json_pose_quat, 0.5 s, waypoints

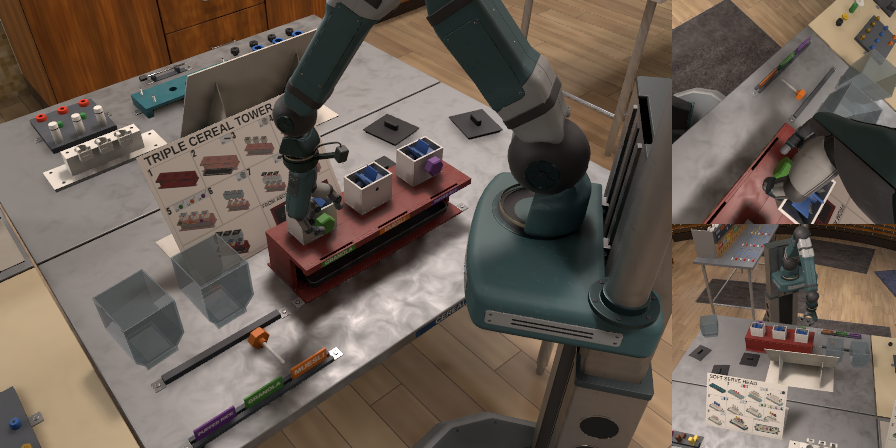R 445 -89 1000, -40 -46 -79, 45 65 -61, 26, tips 15 18 124, 15 75 125, 7 43 67. Base. Camera 136 802 1811, 24 -71 -66, -96 -28 -4
{"arm": {"position": [0.445, -0.089, 1.000], "rotation": [0.128, -0.292, -0.900, 0.297], "gripper": 0.026, "thumb": [0.015, 0.018, 0.124], "index": [0.015, 0.075, 0.125], "middle": [0.007, 0.043, 0.067]}, "base": [0.000, 0.000, 0.000]}

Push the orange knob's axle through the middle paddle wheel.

{"arm": {"position": [0.440, -0.087, 1.030], "rotation": [0.131, -0.287, -0.900, 0.300], "gripper": 0.027, "thumb": [0.016, 0.018, 0.124], "index": [0.015, 0.076, 0.125], "middle": [0.006, 0.044, 0.074]}}
